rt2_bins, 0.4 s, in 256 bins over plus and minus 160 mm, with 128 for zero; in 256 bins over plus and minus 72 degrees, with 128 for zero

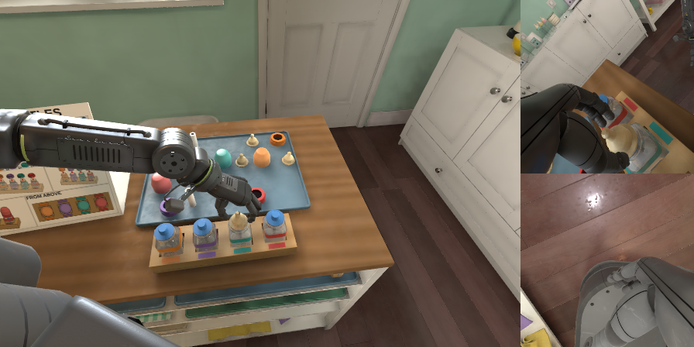R 181 -242 402, 47 69 -56, -40 -40 -83, 81, tips 13 -10 103, 18 89 104, 3 90 105, -11 90 102, -24 88 86. L 387 189 890, 1 0 -100, -36 93 -1, 41, tips 13 -13 105, 20 -66 105, 5 -66 105, -9 -34 55, -19 -34 48. Base. Head 22 48. Camera 125 30 1365, 62 25 -74, 38 -93 0

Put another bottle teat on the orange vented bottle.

0 128 128 128 128 128 128 0 128 128 128 128 128 128 128 128 128 128 128 128 128 128 128 183 125 165 127 128 169 127 128 128 128 128 128 128 128 128 128 128 128 128 128 128 128 128 128 128 128 128
